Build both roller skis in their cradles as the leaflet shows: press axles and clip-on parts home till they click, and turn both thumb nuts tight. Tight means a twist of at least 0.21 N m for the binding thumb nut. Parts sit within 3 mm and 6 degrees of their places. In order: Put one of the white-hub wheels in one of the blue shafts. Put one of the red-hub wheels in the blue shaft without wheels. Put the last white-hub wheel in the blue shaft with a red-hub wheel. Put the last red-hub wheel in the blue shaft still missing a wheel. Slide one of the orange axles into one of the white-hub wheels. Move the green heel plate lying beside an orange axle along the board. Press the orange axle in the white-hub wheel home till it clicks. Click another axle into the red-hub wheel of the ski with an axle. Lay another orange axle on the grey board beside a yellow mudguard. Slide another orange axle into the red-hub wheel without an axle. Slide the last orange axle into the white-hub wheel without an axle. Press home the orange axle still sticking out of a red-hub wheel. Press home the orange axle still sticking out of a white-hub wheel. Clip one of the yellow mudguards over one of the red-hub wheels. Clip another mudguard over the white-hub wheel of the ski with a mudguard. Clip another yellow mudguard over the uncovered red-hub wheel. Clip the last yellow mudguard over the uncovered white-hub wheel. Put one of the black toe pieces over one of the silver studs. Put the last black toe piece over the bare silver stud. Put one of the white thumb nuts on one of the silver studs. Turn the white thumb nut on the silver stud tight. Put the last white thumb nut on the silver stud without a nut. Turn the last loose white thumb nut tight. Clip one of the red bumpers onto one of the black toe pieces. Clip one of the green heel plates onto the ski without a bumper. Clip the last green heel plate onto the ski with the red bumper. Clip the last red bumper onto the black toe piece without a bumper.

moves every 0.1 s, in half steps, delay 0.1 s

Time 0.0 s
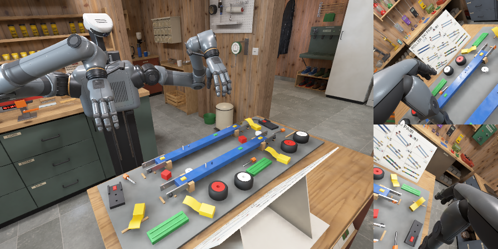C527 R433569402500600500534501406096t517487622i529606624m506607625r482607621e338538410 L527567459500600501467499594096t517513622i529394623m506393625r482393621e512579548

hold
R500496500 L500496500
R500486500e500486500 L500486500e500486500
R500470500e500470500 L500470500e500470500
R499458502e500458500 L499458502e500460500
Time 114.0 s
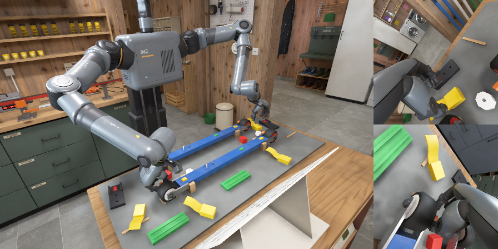C527 R468633390525584549414542471006t516531623i525562625m506545564r486543557e402543400 L593625502490597522410501457048t517485624i526421625m506421624r487460567e575515546

Rt501498500i500503500 L500552500
R499500502t500497500i500503500 L498540499
R495500504t501493500i501507500m500499504r500499503 L500524500
R493500508i501505500m500500506r500498506
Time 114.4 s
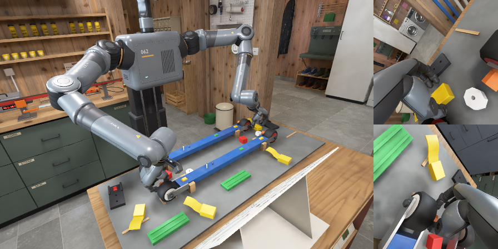C527 R468633390525584549414542471009t516529623i525565625m506545564r486543557e402543400 L593636502490597523410501457048t517486623i526421625m506421624r487460567e576521541

R491498516m500500506r500498507 L500502500
R491496525m500500506
R498490529502502501500m500499505r500500504
R514482528503504502500m500499504
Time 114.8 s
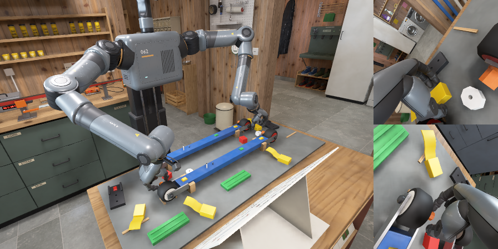C527 R467632394525584548414542471017t517523623i526570625m506545570r487540564e400543400 L593637502490597522410501457048t517486623i526421625m506421624r487460567e576522540

R523482520503504502500r500500502
R519490503m500500501
R512498491m500500501
R508500486
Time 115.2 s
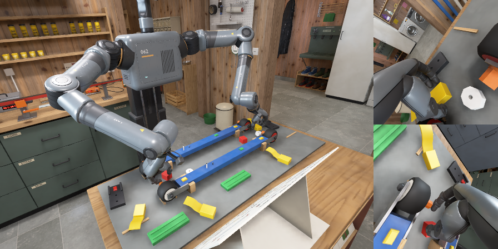C527 R470629397525583549413542473017t517523623i526570625m506544574r487541566e402543400 L593637502490597522410501457048t517486623i526421625m506421624r487460567e576522540

R511502483
R515504476
R518504476
R517504477498500499500 L502502497
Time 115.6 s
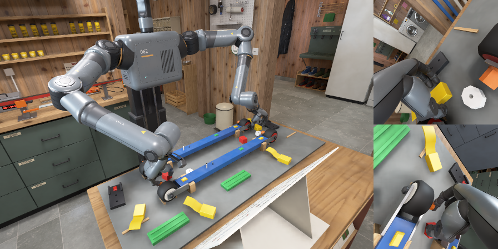C527 R471630395524583550413541474018t517523623i526571625m506544575r487540567e404544400 L593637502490597522410501457048t517486623i526421625m506421624r487460567e576522540

R509502487 L503502495
R501500498
R494500506
R490498515
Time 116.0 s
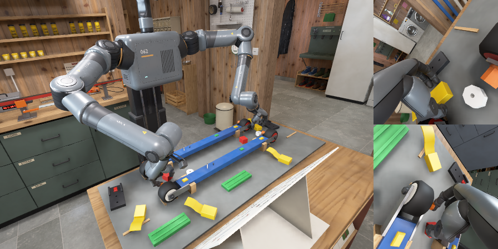C527 R472629395524583550412541475018t517523623i526571625m506544575r487540567e405544400 L593637502490597522410501457048t517486623i526421625m506421624r487460567e576522540

R489498517
L500500500
hold
hold
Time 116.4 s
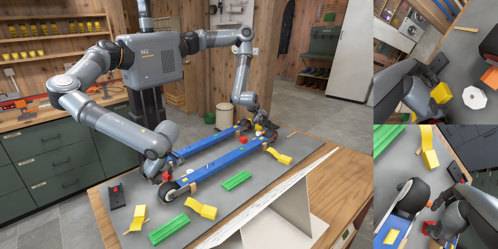C527 R470629397525583549413541474017t517523623i526570625m506544575r487540567e402543400 L593637502490597522410501457048t517486623i526421625m506421624r487460567e576522540

hold
hold
R499498502
R499496502
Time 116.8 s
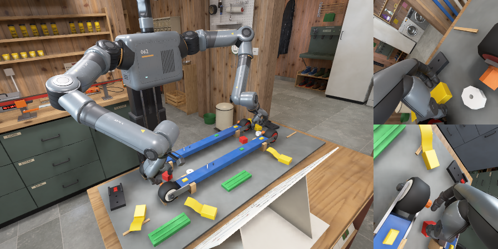C527 R470629397525583550413541474017t517523623i526570625m506544575r487540567e402543400 L593637502490597522410501457048t517486623i526421625m506421624r487460567e576522540

R500488500
R500482500
R498478499
R498478499
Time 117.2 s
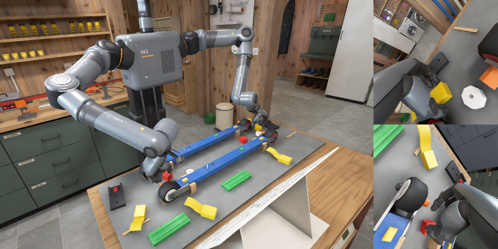C527 R470627397525583550413541474017t517523623i526570625m506544575r487540567e402542400 L593637502490597522410501457048t517486623i526421625m506421624r487460567e576522540

R500482500
R500490500
R500496500
hold
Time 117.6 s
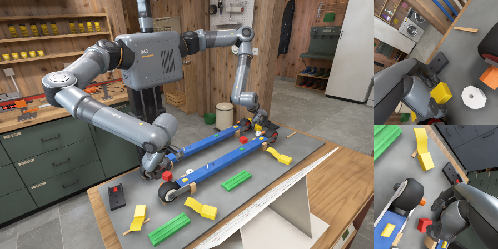C527 R470623397525583550413542474017t517523623i526570625m506544575r487540567e401540399 L593637502490597522410501457048t517486623i526421625m506421624r487460567e576522540

hold
Rt500499501i500502501m500500501
Rt500491502i501511502m500501512
Rt500479501i502524501m500510531
Rt500470499i503528499m500538546
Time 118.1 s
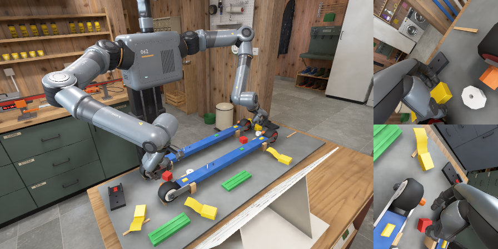C527 R470623397525583550413541474025t517518625i526576627m506543581r487540567e401540399 L593637502490597522410501457048t517486623i526421625m506421624r487460567e576522540

Rt500472496i502525496m500560537
Rt500482497i502515497m500548520
Rm500532503
hold
